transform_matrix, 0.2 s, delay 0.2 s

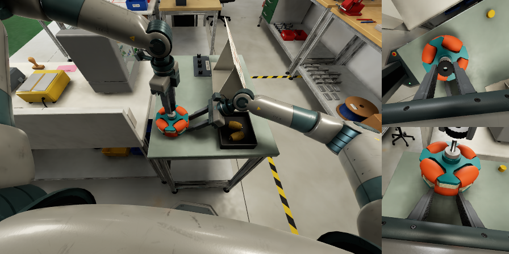R 518 73 25, -8 76 -64, 100 10 0, 55. L 512 152 137, 0 0 -100, 99 -16 0, 38. Base. Head 8 56. Camera 126 10 590, 55 8 -83, 15 -99 0
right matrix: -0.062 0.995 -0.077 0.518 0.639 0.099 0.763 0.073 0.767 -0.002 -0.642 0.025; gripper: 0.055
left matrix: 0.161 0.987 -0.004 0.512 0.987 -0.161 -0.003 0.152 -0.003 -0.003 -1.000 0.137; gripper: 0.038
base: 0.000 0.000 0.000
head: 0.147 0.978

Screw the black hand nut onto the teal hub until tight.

right matrix: -0.062 0.995 -0.078 0.518 0.638 0.100 0.763 0.073 0.767 -0.002 -0.641 0.025; gripper: 0.045
left matrix: 0.161 0.987 -0.003 0.511 0.987 -0.161 -0.003 0.154 -0.004 -0.003 -1.000 0.125; gripper: 0.029
